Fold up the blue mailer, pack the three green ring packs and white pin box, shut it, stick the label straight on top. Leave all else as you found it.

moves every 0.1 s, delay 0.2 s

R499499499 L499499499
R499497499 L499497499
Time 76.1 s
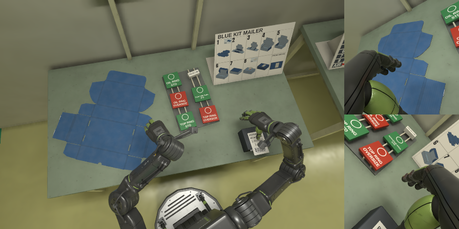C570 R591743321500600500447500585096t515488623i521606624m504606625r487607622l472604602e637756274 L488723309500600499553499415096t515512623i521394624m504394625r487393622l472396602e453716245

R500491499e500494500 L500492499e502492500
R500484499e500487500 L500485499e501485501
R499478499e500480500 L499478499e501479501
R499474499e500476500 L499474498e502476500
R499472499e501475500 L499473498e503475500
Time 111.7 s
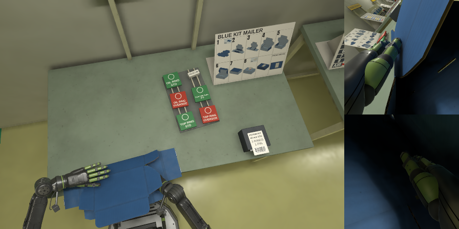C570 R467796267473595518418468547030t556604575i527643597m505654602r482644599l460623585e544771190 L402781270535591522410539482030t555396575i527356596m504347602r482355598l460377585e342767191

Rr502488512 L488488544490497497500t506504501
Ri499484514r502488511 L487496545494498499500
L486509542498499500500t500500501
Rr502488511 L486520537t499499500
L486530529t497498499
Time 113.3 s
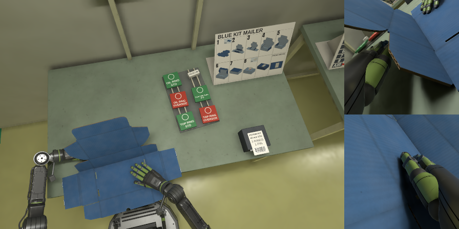C570 R467796267474595518418468548030t556604575i527643596m505654601r482644598l460623585e544771190 L389791299538592511412540474030t557397574i527356596m504347602r482355598l460377585e350760217

Rr501490509 Lt500501500
Lt501500500
L497501500
Ri498483516r502491509 L480502496500499500500
L463503492500498500500
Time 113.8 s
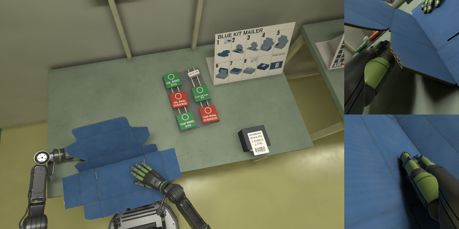C570 R467796267474595518418468548030t556604575i527643597m504654601r482644598l460623585e544771190 L389791299538592511412540474030t556396574i527356596m504347602r482355598l460377585e350760218

L456504490499498501500
Ri499484515 L456504489499498501500
L458504488499498501500
Ri499485514 L463504484499498502500
Rr502491509 L480502472499497503500
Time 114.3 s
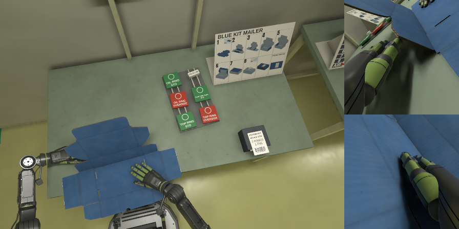C570 R467796267473595518418468548030t556604575i526644597m504654601r482644598l460623585e545771190 L371792294537592513413539471029t556396574i527356596m504347602r482355598l460377585e344758213

Rm495470523r502492509 L498501461499497504500e481507452
L509501459
L514500464499502500500
Ri499485513r502490509 L521501470499504500500
Rr502490510 L528500476499504500500
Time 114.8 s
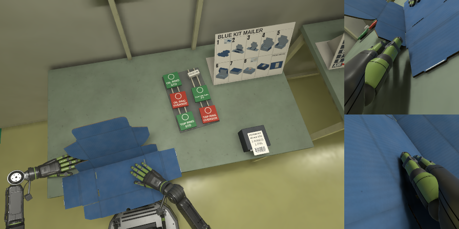C570 R467796267474595518418468548030t556604575i527644597m504654601r482645598l460623585e545771190 L362793275532594513412535467029t556396574i526356596m504347602r482355598l460377585e334759191

Ri499484514r502491509 L535500484499504500500i502500500
Rr502492508 L538501492500503500500
Rr502492507 L540502496500502499500
L540503496500501498500
L539505495500500498500m501499500
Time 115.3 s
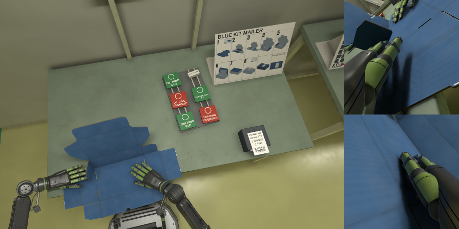C570 R467796267474595518418468548030t556604575i527643597m504654601r482645598l460623585e545771190 L379793265533594511411535472029t556396574i527356597m503347602r482355598l460377585e336763184

Rr502492508 L538505495500500498500r500499499
Rr502491509 L538503501
L535501508m500499499r500501500
L522500508500500500500m500499498r500500499
Rr502492509 Lr500501500
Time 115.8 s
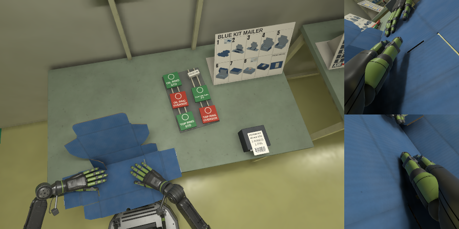C570 R467796267474595518418468548030t556604575i527643597m504654601r482644598l460623585e544771190 L400795263536593511412538473029t556396574i527356597m504346602r482354597l460377585e343769185

hold
Rr501492508 Lm500499498r500500501
Rr501493507 Lm500499498
Lm500498497
L500492499
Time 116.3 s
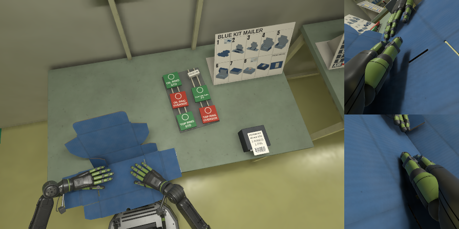C570 R467796267474595518418468548030t556604575i527643597m504654601r482645598l460623585e544771190 L403795264536592511412538473028t556396574i527356597m504349605r483355597l460377585e344769185

L500478493499500502500m500497496
Ri499484515 L499469490499500503500l500499499
L498466491
L497466492
L495466494l500501501
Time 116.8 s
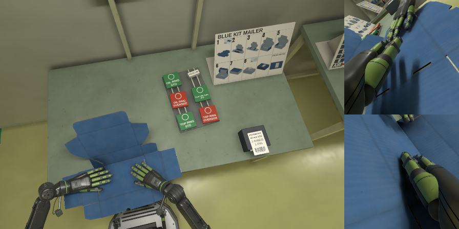C570 R467796267474595518418468548030t556604575i527644597m504654601r482645598l460623585e544771190 L402785261534593511411536473028t556396574i527356597m504349606r483355598l460377585e339766185

L488477487500500498500l500501501
L480492477500500497500
L476503470500500496500
L474505469501501496500
L474505469501501496500
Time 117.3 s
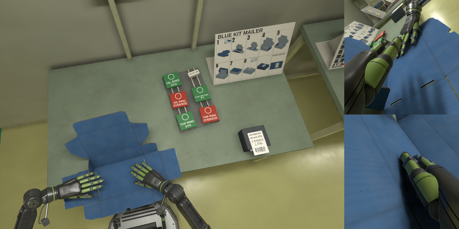C570 R467796267473595518418468548030t556604575i527644597m504654601r482645598l460623585e545771190 L395773251537592512412539472028t556396574i527356597m504349606r483355598l460377585e332759173

L475505470500500497500
R508521498491501490500r501493507 L481511468500500497500
R506516498492501491500i499483514 L491519465501501495500
R505512498493501493500 L498524463501501495500
R505508498495501494500 L499525462501500495500
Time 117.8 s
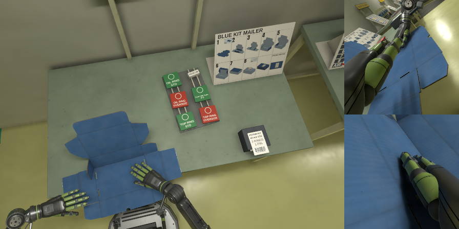C570 R467796267473595518418468548030t556604575i527643597m504654602r482644598l460623585e545771190 L383777233544589514415546474028t556396574i527356597m504349606r483355598l460377585e334754149

R504505498496500495500i500485512m496474519r502496503 L499525461501500495500
R502503499496500496500i500488510m497475517r502497502 L499525462501500495500
R501500500497500497500m499476516r500504496e495504503 L499526462501500495500
R500498500498500498500i501493505 L499526462501501495500
R501499505499492498500i501496503m500483510r499505496 L499523472500501496500
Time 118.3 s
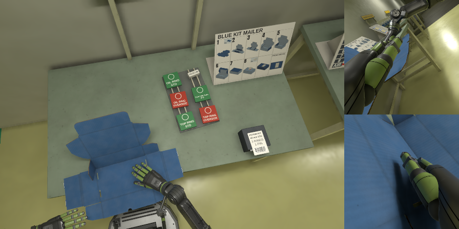C570 R466793267472594519419466547019t556604575i525632607m501643612r484637604l460623585e544771190 L382790212553583517421556475028t556396574i527356597m504349606r483355598l460377585e349754128

R505501512500479497500t500500499i501500500m501489507r499504497 L500519488
R508503518500471496500i501508494m502493504e520483553 L501517499
R508503520500469497500i500511492m504496503e508488552 L500516502
R507503519500468497500i500509492m505498502r500501498e498492551 L499516502
R506502518501468497500i500508492m505500501 L499516501
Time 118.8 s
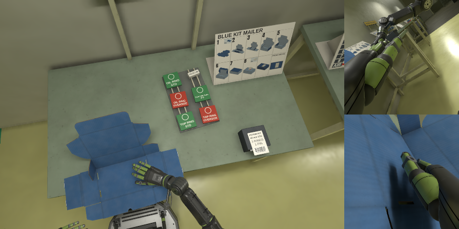C570 R468791272468594513408466519015t555604574i526633607m498635617r482645598l460623585e551766208 L382801202557580517423559476028t556396574i527356597m504349606r483355598l460377585e354755126

R506500519502468497500m504501500r500500499 L500515500
R506499518502468498500m505502499r500499501 L500515500
R506502514501476498500m506503498 L511512504
R505506508501489497500i500501499m506504497 L529505509
R505509503501497496500m504504496 L540501511
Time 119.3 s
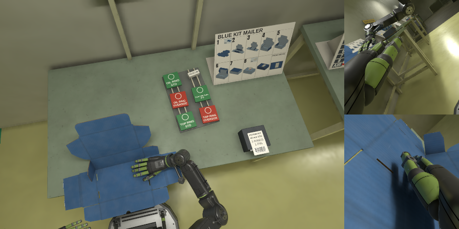C570 R472791281466594498412468464023t556604574i526643598m503641614r483645597l460623585e544763232 L382810202557581517423559476028t556396574i527356597m504349606r483355598l460377585e355759128

R505511500501500495500m504503497 L543500511
R505513500502500495500m503500499 L542500511
R504514500502499495500m504500499 L543499512
R504515500501499495500 L542499512
R505517499502499494500i501496505m504497504 L542500512
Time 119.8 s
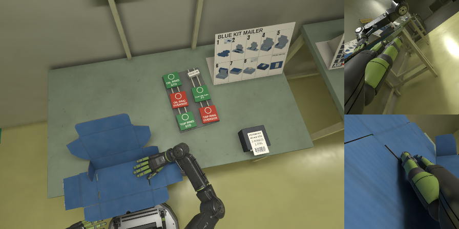C570 R474795283471596498413472460032t556604574i526646593m504656599r482645597l460623585e543762233 L404811208556581517423559476028t556396574i527356597m504349606r483355598l460377585e364765129

R505516499502499493500t502499501m504493508 L531500509
R504515499i502494508m505492511 L513499505
Rt502498503i502490512m505490513r501496505
Rt501498503i502489513m505489514
Rt499499504i503488514m505489513r501495506 L500500501
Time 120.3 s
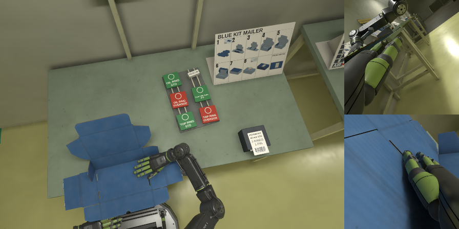C570 R475796283471596497413472460034t555606571i526650588m503660593r482649592l460623585e543763233 L419811212557581517423559477028t556396574i527356597m504349606r483355598l460377585e369768131

Rt499498504i503488514m505488514r501495507
Rt500498504i503487515r501495507
Rt500497504i503486515m506487515r501493508 L500500500
Rt501497505i503486516m506488514r501492509
Rt500497505i503485516m506487514
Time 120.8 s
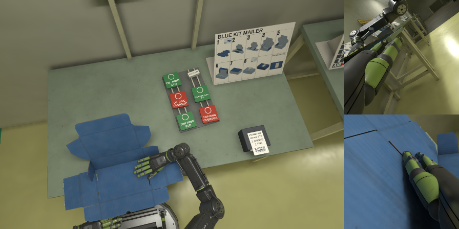C570 R475796283470595497413471460033t555605573i526648591m504658596r482648594l460623585e543763233 L419811212557581517423559477028t556396574i527356597m504349606r483355598l460377585e369768131

Ri503485516m505486515
Ri503486515m505485515r501493508
Ri503485515m505485515 L501497501
Ri503485516m505485515 L503487498
Rt500498503i503484516m505485515 L504476496501501500500
Ri503483516m505485515r500494506 L504471498500501502500
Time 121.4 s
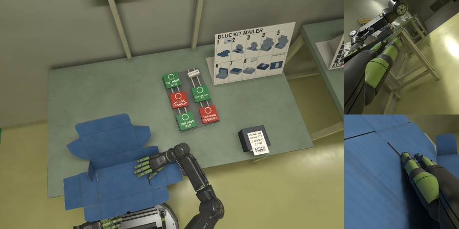C570 R474796283469595497413470460033t555604575i527646593m504656598r482646597l460623585e543763233 L419810212557580517423559477028t556396574i527356597m504349606r483355598l460377585e369768131

Ri503483516m505484516 L504471503499501504500
Rt499499502i503482517r500494506 L504470509499500506500
Rm504484516r500494506 L503470515498499509500l499498498
Ri502482517m504483517r500494506 L501473519498498510500l499498497
Rt499500501i502481518m504482517 L498477522498499510500
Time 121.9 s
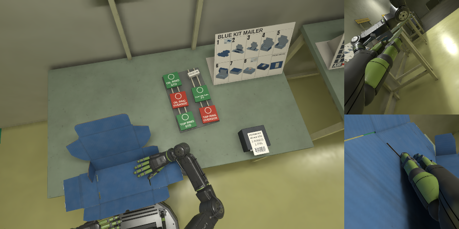C570 R474795283469595496414470459032t556603576i527645594m505655599r483645597l460623585e543763233 L420795212551585515419553476028t556396574i527356597m504349606r483355598l461378587e363766132

R506518500504500490500i502480518m504482518 L495481525498499509500e490517535
Rt498500500m504481518 L492486528498499507500l498498498e492516538
Rt499500500 L490493529498499504500l498499499
Rt498501500i502479518m504480518 L488499529498499503500l497498498
Rt502500500i502479519 L485505526496499501500
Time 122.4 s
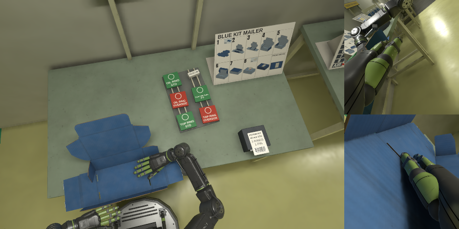C570 R474795283468595497414470459032t555603576i527645595m505655600r483644598l460623585e543763233 L418786224537592513412539473028t556396574i527356597m504349606r483355598l463377586e358774149

Rt500500499 L483509521493498500500l495498497
Rt498500499i502478519r500495505 L484511515488497498500l495500499
L488510510485496497500l494501500
Rt500501500m504480518 L493506506490496498500
Rt502501500i502477519m503479518 Ll494503502
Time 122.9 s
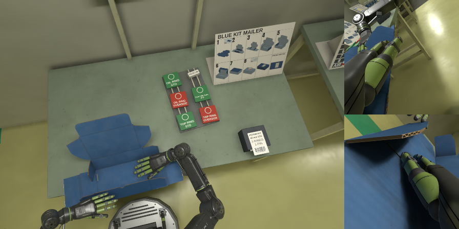C570 R474795283468595497414469459031t554604574i527645595m505655600r482644598l460623585e543763233 L411789233537593502412536468028t556396574i527356597m504349606r483355598l463374581e354775160

Rt501501500r500496505 L496505503
Ri502477519 Ll493504503
R506519500t501500500i502477519m504479518r500497504 Ll492504503
Rt501500500 Ll492505504
Ri502476519r500497503 Ll491505504
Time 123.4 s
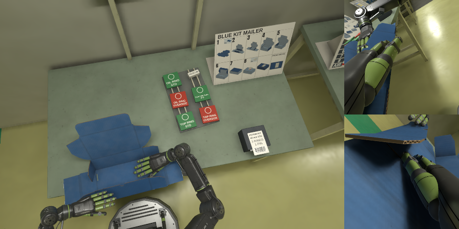C570 R474795283468595497414469460030t556604574i527644596m504654601r482644599l460623585e543763233 L410789233538592500413536466028t556396574i527356597m504349606r483355598l464374581e353775160

Rt501499500 Ll491505503
Rt501500500m504479518 Ll490505502
Rt499500500m504478518r500497502 Ll489504502
Ri502476520r500498502 Ll489504500
Rm504478518r500499501 Ll490506504
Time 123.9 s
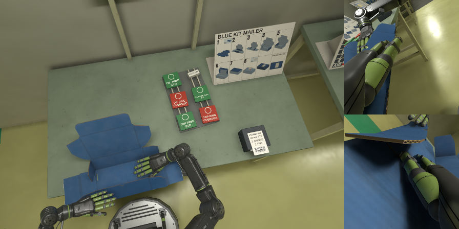C570 R474795283467594497414469460030t557603574i527644596m504654601r482643599l460623585e543763233 L410789233538592500413536467028t556396574i527356597m504349606r483355598l461373580e353775160

Rm504478519r501499501 L497504504496497500500l491508506
Ri502475520 Ll491507506
Rr501499501 Ll491507506
Ll491507507
Ll492507507
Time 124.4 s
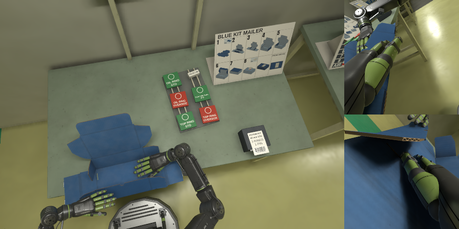C570 R474795283467595497414469460030t555604574i527644596m504654601r482643599l460623585e543763233 L410789233538592499413536467028t556396574i527356597m504349606r483355598l459374580e353775160

Ll492507507
Rr500500501 L497504502497497501500l492508507
Ri503474520 L498500496504500501500l492508508e503498487
Rr501500500 L499496487509502502500l494509509e503495475
Rm504477520r501497503 L500496475508502501500e502490465
